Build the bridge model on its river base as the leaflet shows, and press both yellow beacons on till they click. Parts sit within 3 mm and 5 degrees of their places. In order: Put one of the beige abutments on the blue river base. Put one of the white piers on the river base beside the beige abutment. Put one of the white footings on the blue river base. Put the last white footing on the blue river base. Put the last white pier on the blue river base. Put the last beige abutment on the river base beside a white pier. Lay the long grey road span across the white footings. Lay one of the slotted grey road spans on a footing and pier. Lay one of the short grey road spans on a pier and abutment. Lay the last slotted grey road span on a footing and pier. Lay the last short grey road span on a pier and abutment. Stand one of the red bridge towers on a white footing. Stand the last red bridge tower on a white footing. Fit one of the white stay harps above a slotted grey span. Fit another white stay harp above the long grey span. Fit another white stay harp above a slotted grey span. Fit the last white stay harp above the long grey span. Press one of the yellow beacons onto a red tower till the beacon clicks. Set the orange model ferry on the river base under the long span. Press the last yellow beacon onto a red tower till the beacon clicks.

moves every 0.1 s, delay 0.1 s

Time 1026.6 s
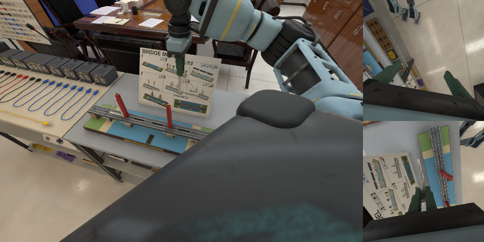C551 R494570367500600500470500405011e565537348 L394552243499600501422500438110e373525173 E462551

R439487490500499501500e445483498
R439487491e441487494
R439490491e440489489
R440494492501499500500
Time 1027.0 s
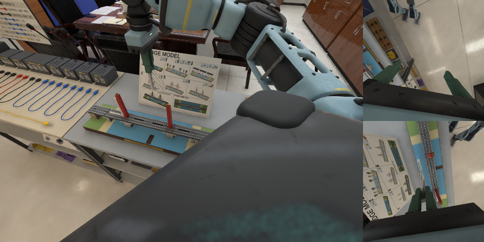C551 R467564362500600500470500404011e540529347 L394552243499600501422500438110e373525173 E462551

R443503493
R450519494
R470540497
R489556500
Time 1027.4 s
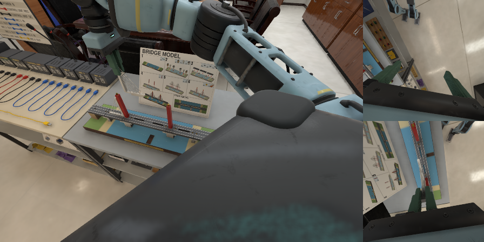C551 R443566359500600500471500404011e515528339 L394552242499600501422500438110e373525173 E462551

R499558501e506528505
R501549501500500501500e506522504
R501536500
R500527499
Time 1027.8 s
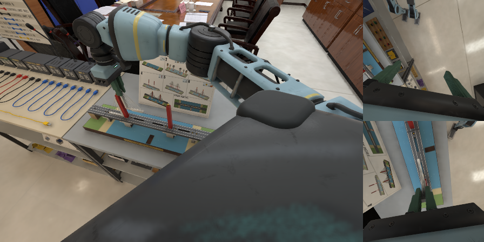C551 R439589358500600501471500404011e514539339 L394552242499600501422500438110e373525173 E462551

R500518500
R500513500
R501507500
hold
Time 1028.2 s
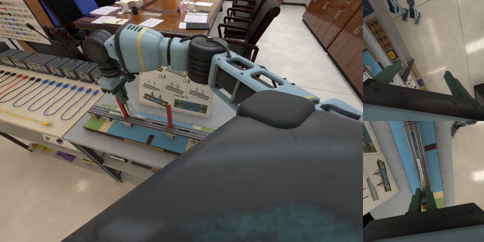C551 R439598358499600500471500404011e514544339 L394552242499600501422500438110e373525173 E462551

hold
hold
hold
R498500501
R496501501
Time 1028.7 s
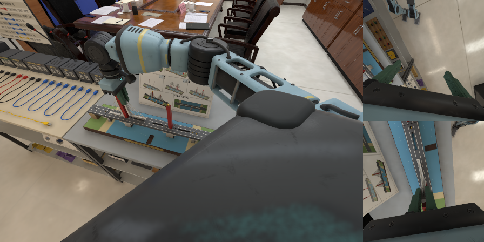C551 R440598359499600500471500404011e515544339 L394552242499600501422500438110e373525173 E462551

R495501501
R496501502
R498502501
R499504500
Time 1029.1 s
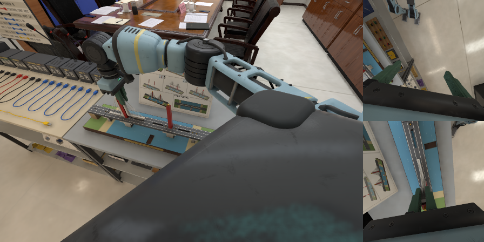C551 R438599359500600500471500404011e512545338 L394552242499600501422500438110e373525173 E462551

R500505500
R500504500
R500504500499500500500
R500504500
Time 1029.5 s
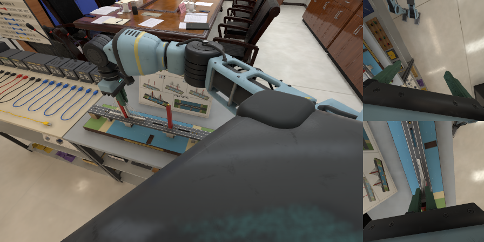C551 R438601359499600500471500404011e512545338 L394552242499600501422500438110e373525173 E462551

R500505500
R500504500
hold
hold
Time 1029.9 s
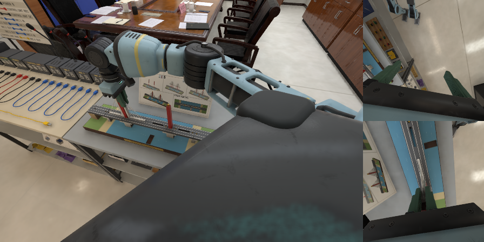C551 R438602359500600500471499404011e512547338 L394552242499600501422500438110e373525173 E462551

R500500500
hold
R500500500500500500519
hold
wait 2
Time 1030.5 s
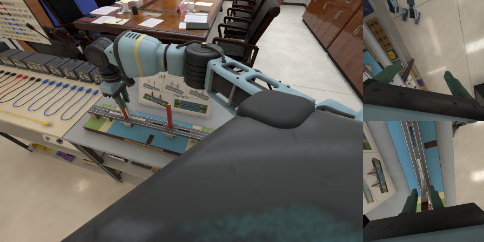C551 R438602359499600500471499404030e512547338 L394552242499600501422500438110e373525173 E462551

hold
R500495500
R500490500
R500483500
R500478500
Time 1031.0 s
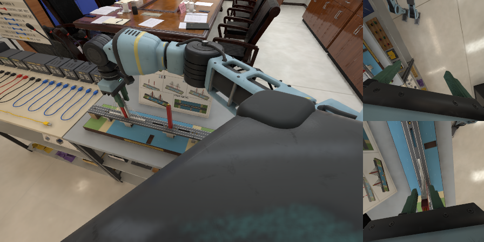C551 R438599359500600500471499404030e512546338 L394552242499600501422500438110e373525173 E462551

R501467500
R506460500e506477503
R523463503
R542472506
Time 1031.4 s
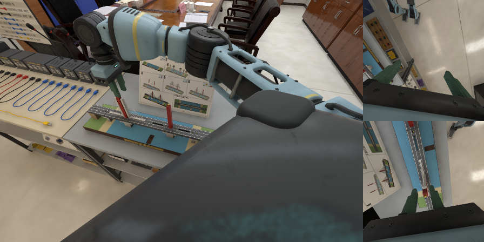C551 R440584359499600500471500404030e513539339 L394552242499600501422500438110e373525173 E462551

R555486508
R561498508
R564505508e564504512
R564505508e564503507
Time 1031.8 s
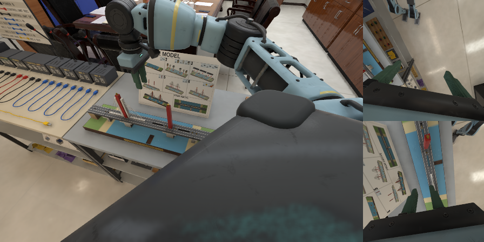C551 R464580363499600500471500404030e535537347 L394552242499600501422500438110e373525173 E462551

R564505507500501500500e562504502
R564508507e561506497
R564505508e560503491
R565507508
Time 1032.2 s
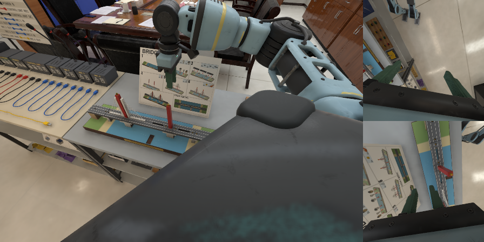C551 R492582366498600501470501405030e563538348 L394552242499600501422500438110e373525173 E462551

R564507508
R563508508499501499500
R562507508
R562507508
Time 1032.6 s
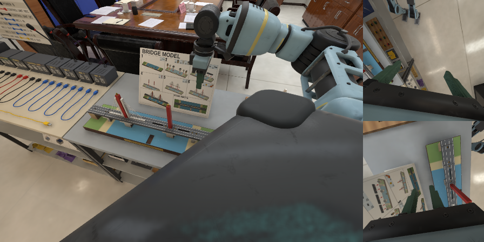C551 R520585370499600501470500405030e588540341 L394552243499600501422500438110e373525173 E462551

R563508507
R563508508
R562508508
R561509508500501500500
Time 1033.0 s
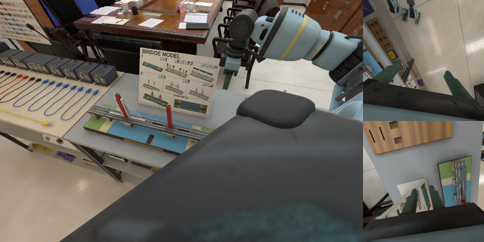C551 R548589374499600501470500405030e607541329 L394552243499600501422500438110e373525173 E462551

R562510508
R562510508e524500473
R562510508
R561510508501501500500
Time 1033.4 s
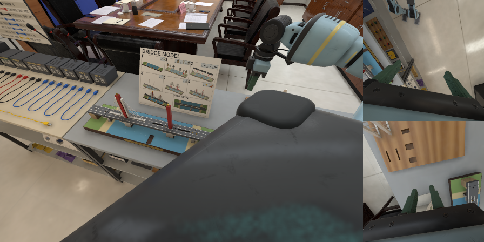C551 R576593377499600501469500405030e619539316 L394552242499600501422500438110e373525173 E462551

R562511508
R562511508
R562511508
R560512508e503502495
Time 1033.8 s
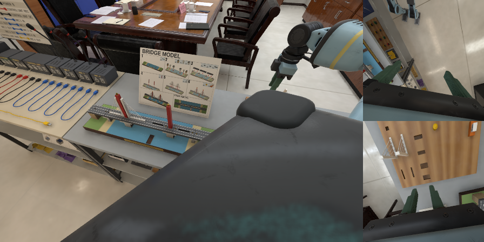C551 R603597381499600501468501405030e625539307 L394552242499600501422500438110e373525173 E462551

R553513507500501499500e501505498
R542513506
R528513504
R517513502
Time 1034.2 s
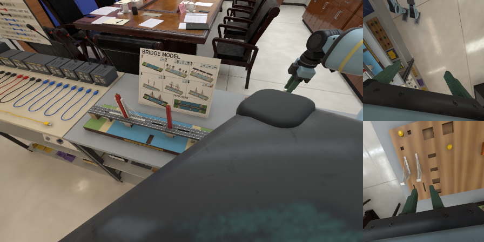C551 R624604384499600501467501406030e625540307 L394553243499600501422500438110e373525173 E462551

R510509502
R507507501
R503504501
hold
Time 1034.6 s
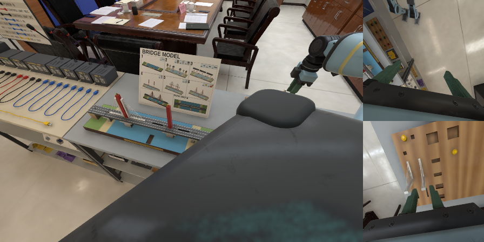C551 R629608385500600501467501405030e624541308 L394553243499600501422500438110e373525173 E462551

hold
hold
R500503500
R501508500
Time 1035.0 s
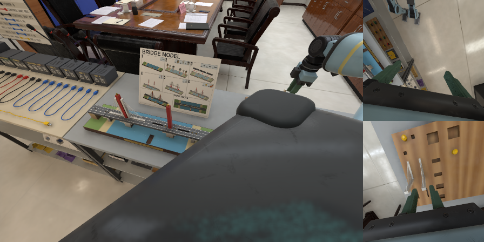C551 R629608385500600501467501406030e624541308 L394553243499600501422500438110e373525173 E462551

R500516500500501500500
R500521499
R500521500
R500517500
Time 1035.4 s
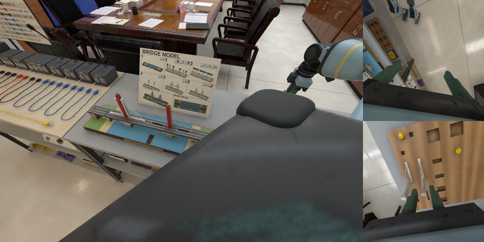C551 R629615385500600501466501406030e624541310 L394553243499600501422500438110e373525173 E462551

R500511500
R500506500
hold
hold
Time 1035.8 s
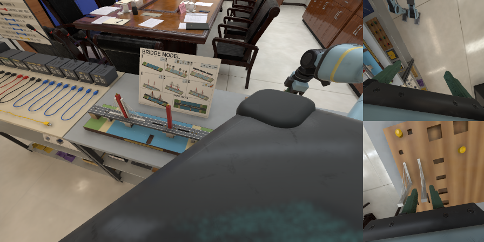C551 R629620385500600501466501406030e623542311 L394553243499600501422500438110e373525173 E462551

hold
R500500500500500500470
hold
hold
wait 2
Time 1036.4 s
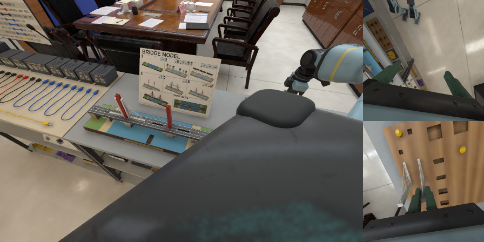C551 R629620385500600501466501406012e623542311 L394553243499600501422500438110e373525173 E462551

hold
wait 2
R500495499
R500489499
R499484500
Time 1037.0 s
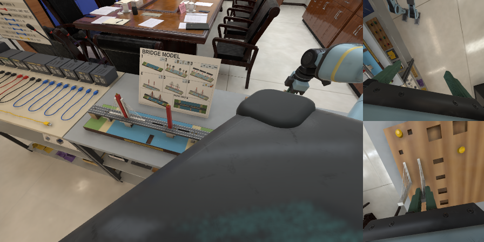C551 R629618385500600501467501406011e623541311 L394553243499600501422500438110e373525173 E462551

R496479499
R488472497
R478468494
R463468489500499500500
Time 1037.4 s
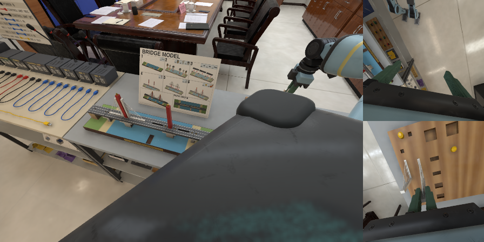C551 R625608384500600502466502406011e625540308 L394553243499600501422500438110e373525173 E462551

R450471485e506501488
R444474483
R442476483499499501500
R441478483
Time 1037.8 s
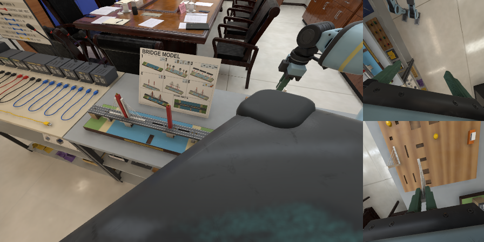C551 R603595377500600502467502406011e627539303 L394553243499600501422500438110e373525173 E462551

R440479483
R440479482499499500500
R440479482
R440479483
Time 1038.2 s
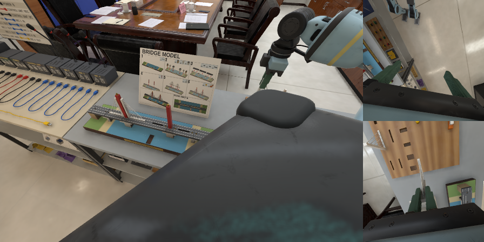C551 R577585369500600502469502405011e625538307 L394552243499600501422500438110e373525173 E462551

R440480483
R440481482499499500500
R440481482
R440482483500499500500
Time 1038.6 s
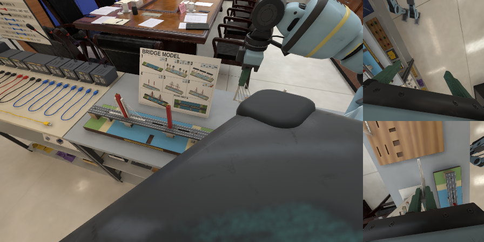C551 R551576361500600501469501405011e616539320 L394553243499600501422500438110e373525173 E462551

R440483483
R440484483e456494534
R440484483500499501500e452490531
R440483482e447490528
